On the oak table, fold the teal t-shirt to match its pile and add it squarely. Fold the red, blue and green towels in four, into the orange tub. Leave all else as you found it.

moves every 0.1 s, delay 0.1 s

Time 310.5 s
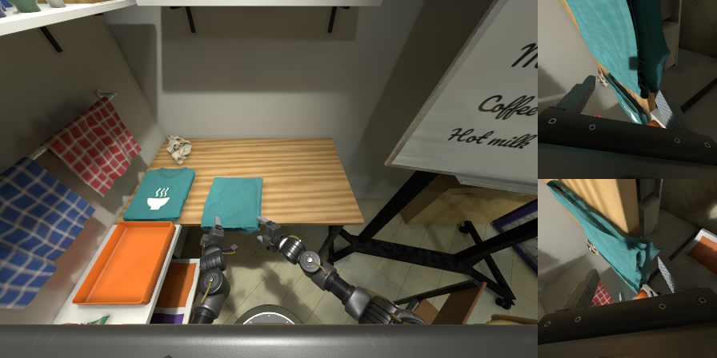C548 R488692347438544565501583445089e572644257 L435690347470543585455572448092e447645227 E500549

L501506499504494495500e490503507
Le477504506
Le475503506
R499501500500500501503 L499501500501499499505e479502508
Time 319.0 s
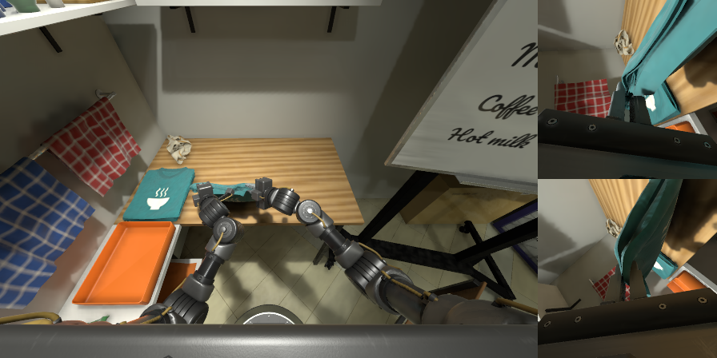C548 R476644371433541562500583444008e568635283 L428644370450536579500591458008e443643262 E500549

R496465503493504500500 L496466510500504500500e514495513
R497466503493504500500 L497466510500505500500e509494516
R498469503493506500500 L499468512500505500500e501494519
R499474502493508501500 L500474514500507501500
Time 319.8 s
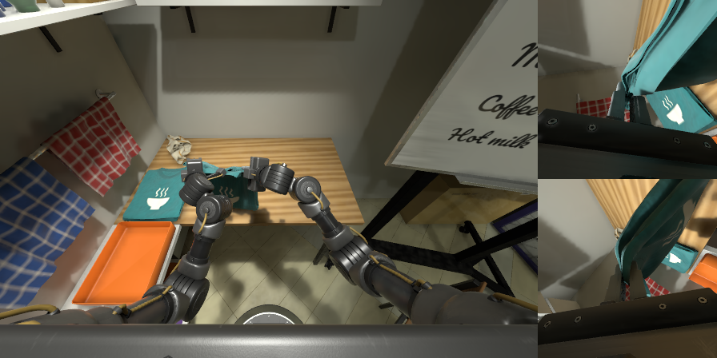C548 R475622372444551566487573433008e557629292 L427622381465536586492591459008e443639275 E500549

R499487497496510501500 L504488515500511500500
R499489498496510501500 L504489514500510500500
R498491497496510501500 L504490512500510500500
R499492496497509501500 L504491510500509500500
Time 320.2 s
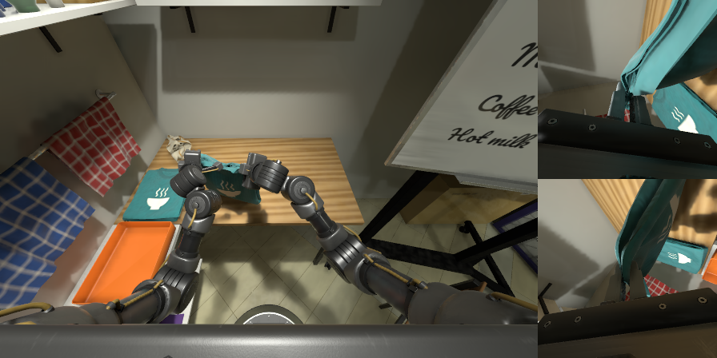C548 R475618371453554570476569431008e553628293 L429617387477537590486590460008e436638278 E500549

R499492495497509501500 L504492508500509500500
R499492495497509502500 L505492508500509500500
R498494495497508502500 L504493507500509500500e491500498
R498494495497508501500 L504494507500509500500
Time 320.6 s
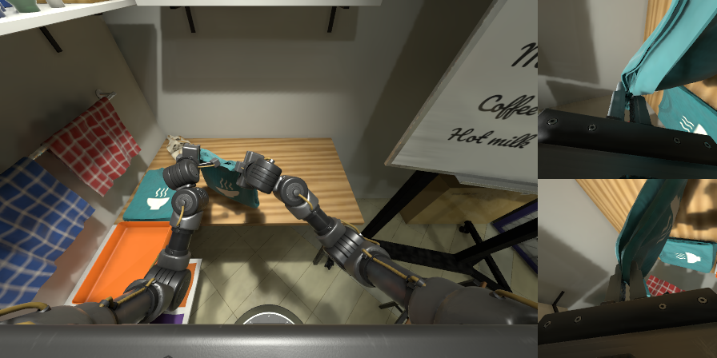C548 R474615369461556573466565432008e553625297 L430614391488537592481590461008e430638279 E500549

R498495495497508501500 L504495506500509500500
R498496495498507501500 L504497504500507500500
R499498496499505501500 L504498503500505500500
hold
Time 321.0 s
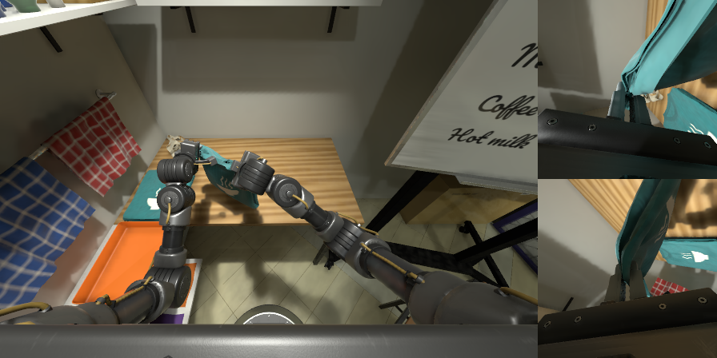C548 R473613367468558575458562434008e553621302 L432613393498538593477590463008e431638279 E500549

hold
R500500500499500500500 L500500499501501500500
hold
hold
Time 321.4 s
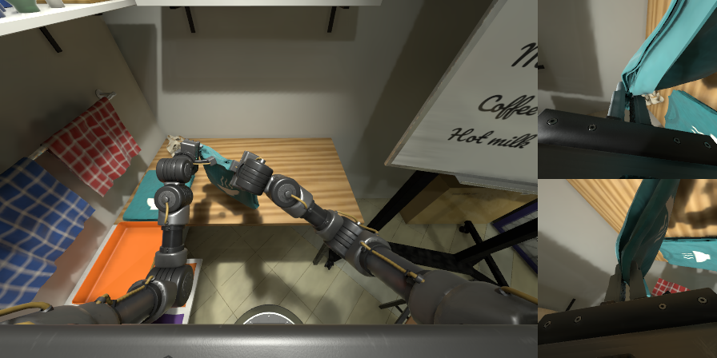C548 R473613367468559575457561434008e553620303 L432613393500537593477590464008e432638279 E500549

L500499500
hold
R501499499
L501499500
R501499499
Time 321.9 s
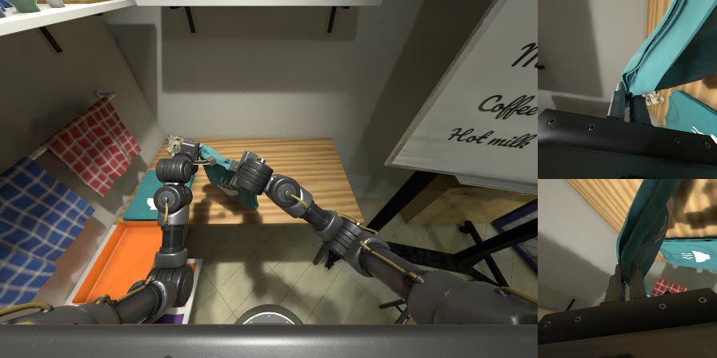C548 R473613367468559574457561433008e553621302 L432613393500537593477590464008e432638279 E500549

hold
hold
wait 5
B501500500
B510500500
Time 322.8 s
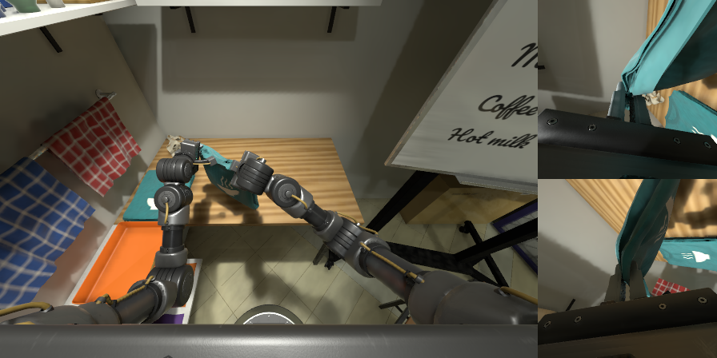C548 R473613367468559574457561433008e553621302 L432613393500537593477590464008e432638279 E500549

B526500500
B540500500
B549500500
B550500500
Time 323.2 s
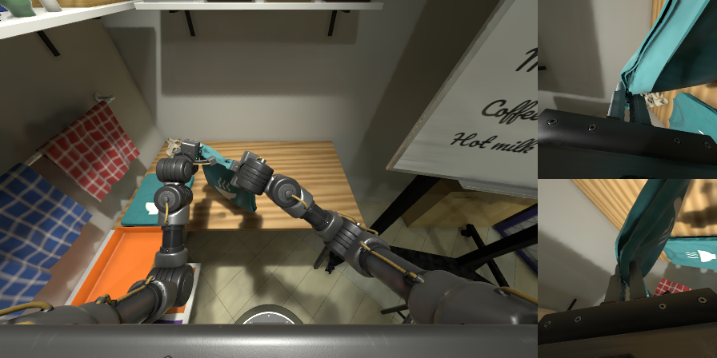C547 R473612368468558575457562434008e553621305 L432612394500536593477590464008e432638282 E500549

B546500500
B534500500
B518500500
B506500503
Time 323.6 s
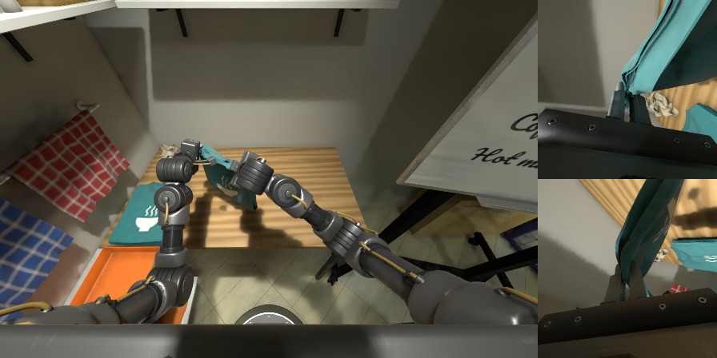C548 R473614366468559574457561433008e553621300 L432614393500538593477590463008e432638277 E500549

B501500514
B501500528
R498500501 L497501501 B503500541
B505500552
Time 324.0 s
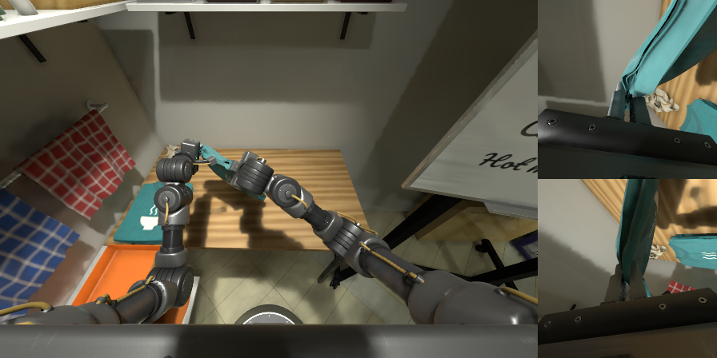C548 R473613367468558575457561434008e552621303 L432612393500537593476590464008e432638280 E500549

R497501501 L497501501 B506500561
L499499499500500500500 B506500568
B506500572
R500498498 L500498498 B507500573
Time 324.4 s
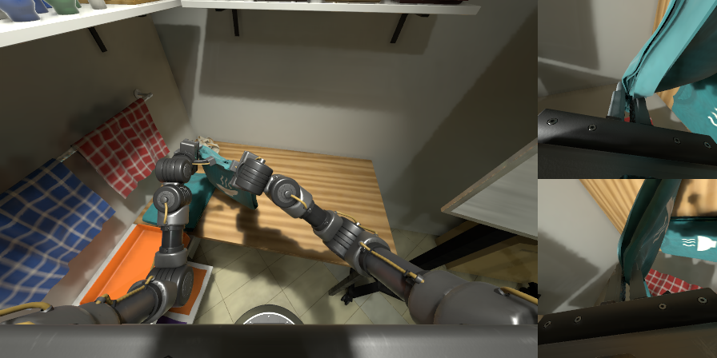C548 R473613366468559574457561433008e553621302 L432613393500537593477590464008e432638278 E500549

B507500573
R500500501 B507500569
B506500561
B505500554
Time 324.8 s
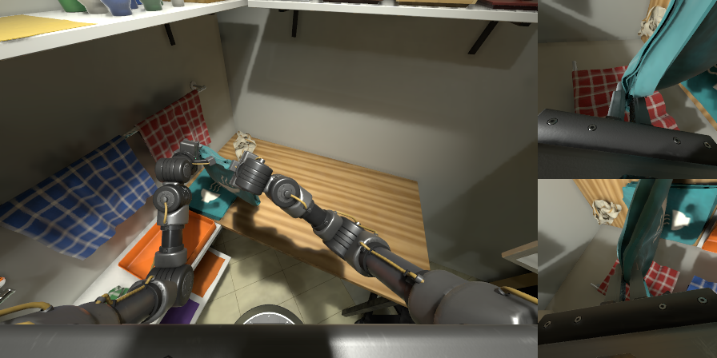C548 R473613367468559574457561434008e553620302 L432613393500537593477590464008e433638279 E500549

B504500543
R502499499 L502499498 B503500528
B501500515
R504500500 L504500501
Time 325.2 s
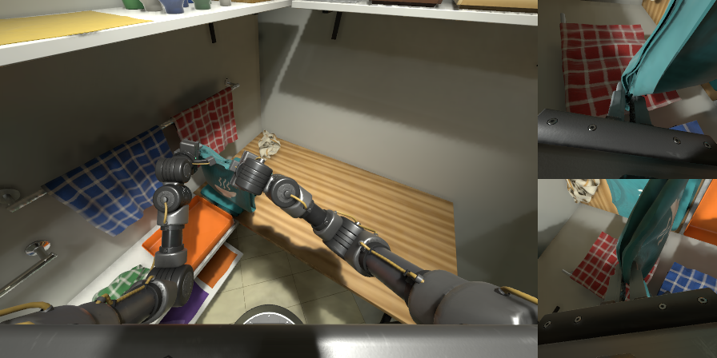C548 R473613367469559575457561434008e553620303 L432613393500537593477590464008e433638279 E500549

hold
hold
hold
R499500500
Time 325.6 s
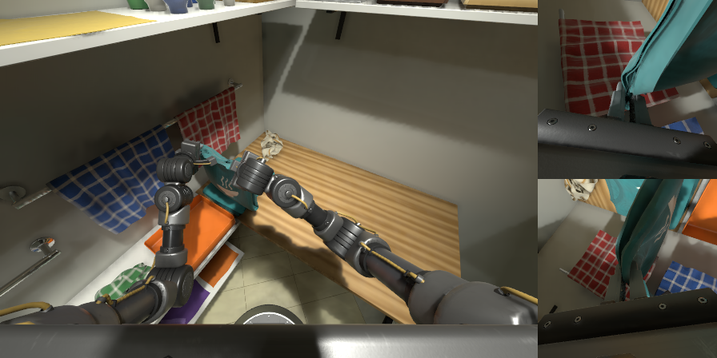C548 R473613367468559575457561434008e553621302 L432613393500537593476590464008e432638279 E500549

hold
hold
hold
hold
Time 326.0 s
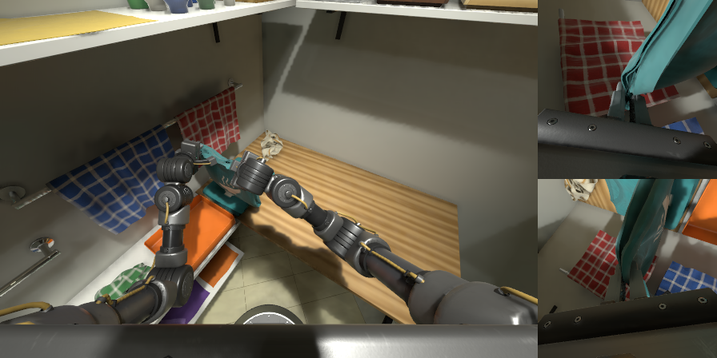C548 R473613367468559575457561434008e553621302 L432613393500537593476590464008e432638279 E500549

hold
hold
hold
hold
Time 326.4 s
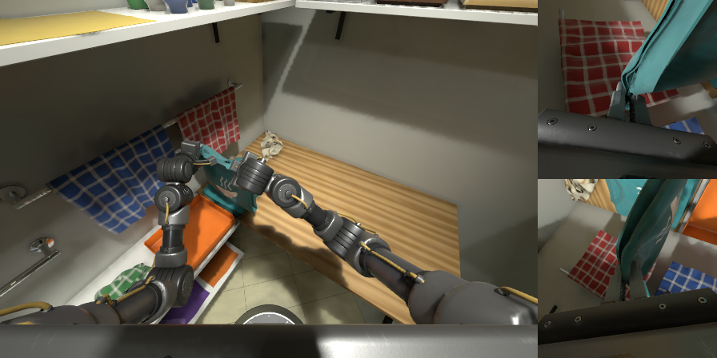C548 R473613367468559575457561434008e553621302 L432613393500537593476590464008e432638279 E500549

hold
hold
hold
hold
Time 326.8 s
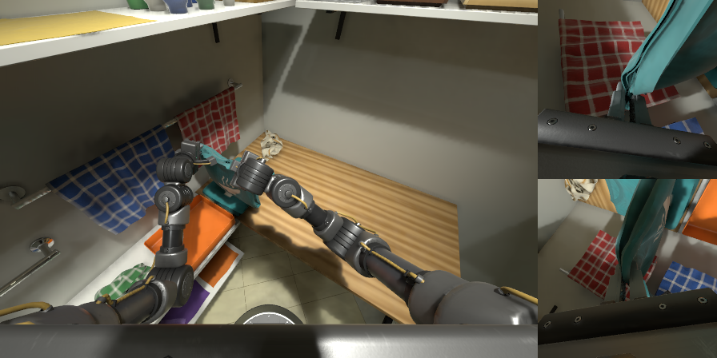C548 R473613367468559575457561434008e553621302 L432613393500537593476590464008e432638279 E500549

hold
hold
hold
hold
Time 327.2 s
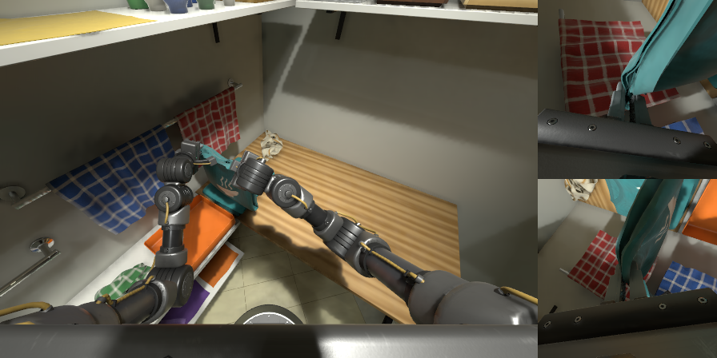C548 R473613367468559575457561434008e553621302 L432613393500537593476590464008e432638279 E500549

R497501497 L497501497
R493503494 L492503494
R489505491 L488505491
R486507489 L486507489
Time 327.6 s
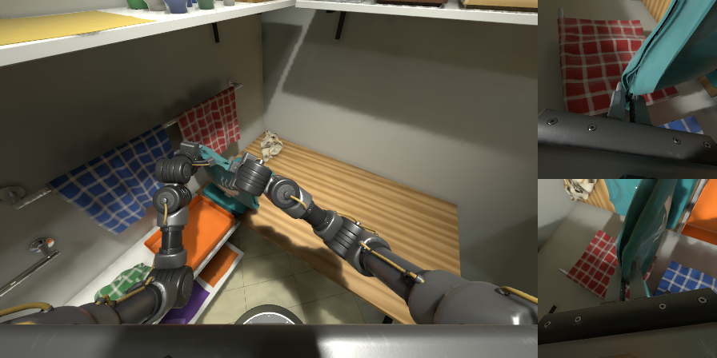C548 R472613366468559575457561434008e553620303 L431613392500537593476590464008e432638278 E500549

R486510490 L485510489
R487513491 L486513491
R490514495 L490514495499500500500
R493515497 L494515498
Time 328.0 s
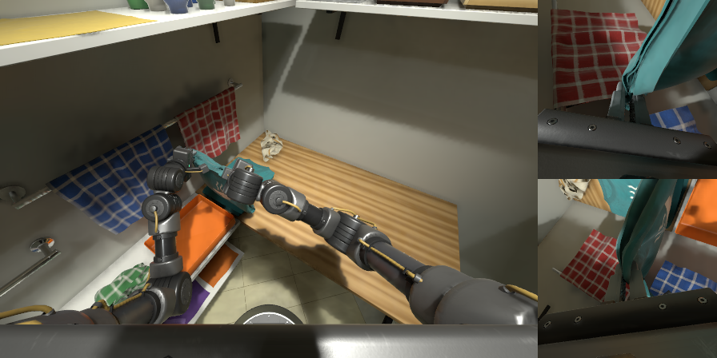C548 R467617362469559575457562434008e553617306 L425617388500537593477590464008e432640274 E500549

R496514499 L496515500499500500500
R498514500 L498514501499500501500
R499513502 L499512502499500501500
R501513503 L501513503498500501500
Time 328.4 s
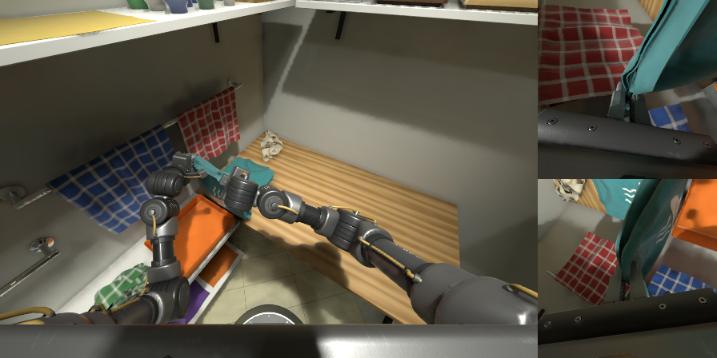C548 R464623362469559575457561434008e554616307 L423623388499539592476590462008e431641271 E500549

R504511507 L503511507498500501500
R506510509499500501500 L506510510498500501500
R507510511 L508509511498500501500
R508510511499500501500 L508509511498500501500
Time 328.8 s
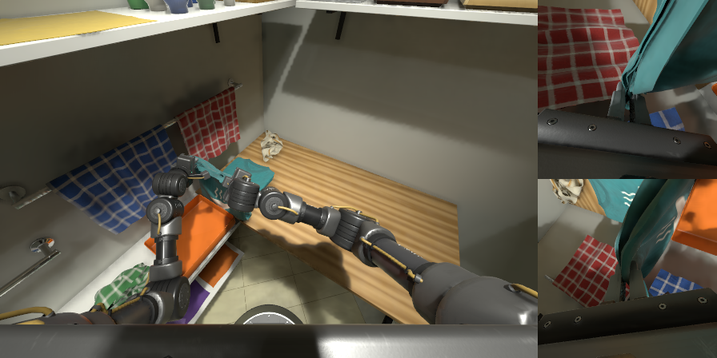C548 R466628364468559574457561433008e556616307 L424628391499541591475588460008e431641272 E500549

R507509511 L507508511
R506509510499499500500 L506509510499500501500
R505509511 L505510511498500501500
R503509512499500501500 L502509512498500501500
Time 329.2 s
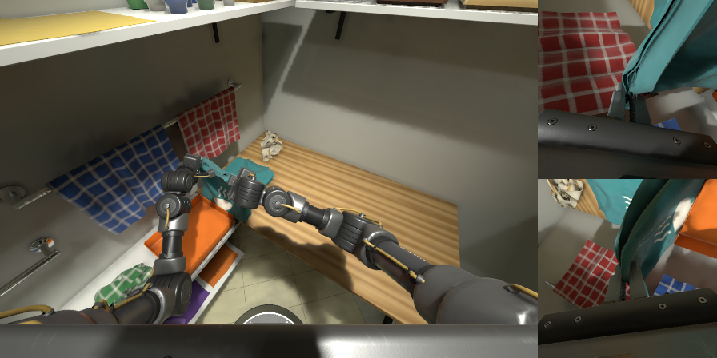C548 R468632369468559574457560433008e558618306 L427632395499543590474587458008e432640274 E500549

R498508512 L497507512499500501500
R493505511 L493506511499500501500
R489503510 L489503510499500501500
R487502509 L487501510
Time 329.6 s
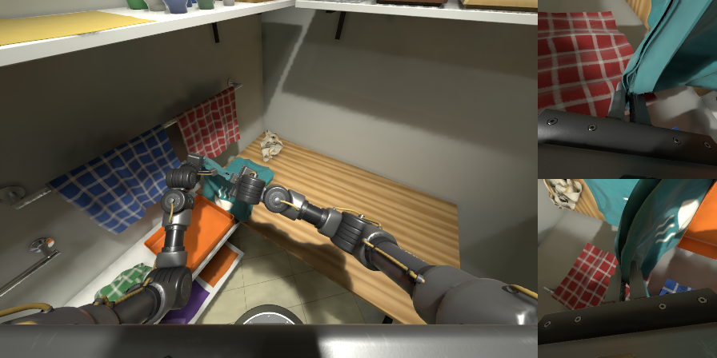C548 R468635374467560573456559432008e557618306 L426635400498545589472586457008e431638278 E500549

R487501510 L487501509499500500500
R488500510 L489501509
R491500508 L491500508
R494500505 L493500506
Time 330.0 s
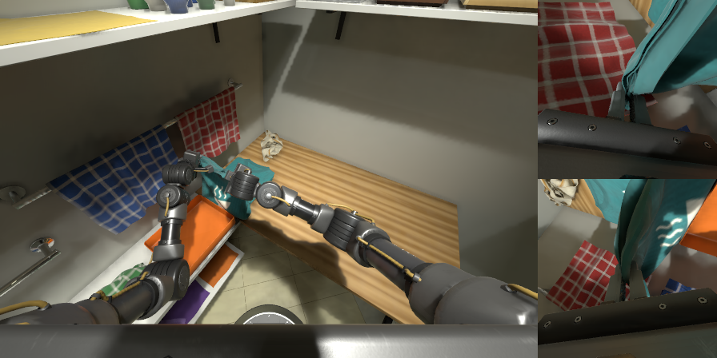C548 R463636378467560573456559432008e552615307 L422636404498546589472585456008e429636282 E500549

R497499502
hold
hold
hold
